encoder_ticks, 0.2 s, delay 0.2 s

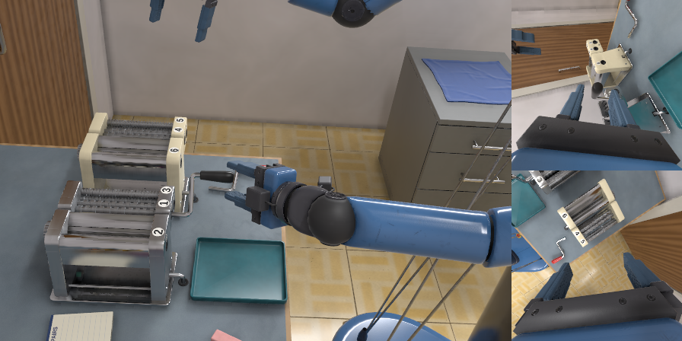R joints 3 40 82 8 -109 105, 677 -220 344, 21 12 -97, 95 -27 17, 94. L joints -3 -13 100 66 -39 0, 511 63 198, 73 -61 -30, -3 42 -91, 46. Torso joints 820. Camera 426 798 828, 5 -77 -63, -99 -12 6
2086,2498,2978,2143,805,3248,94,2009,1898,3182,2796,1610,2044,46,820

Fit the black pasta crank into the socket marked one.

2086,2499,2976,2142,806,3248,94,2026,1823,3285,2771,1582,2074,65,820
